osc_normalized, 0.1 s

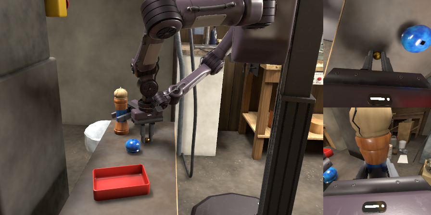R 552 168 793, 62 76 -17, 77 -63 0, 40. L 413 207 735, 0 0 -100, 77 64 0, 20. Base. Camera 101 1130 1195, 25 -91 -32, -96 -28 3

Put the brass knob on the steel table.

[0.000, 0.000, 0.000, 0.000, 0.000, 0.000, 0.45, 0.002, -0.001, 0.000, 0.005, -0.003, -0.001, 0.36, 0.000, 0.000, 0.000]
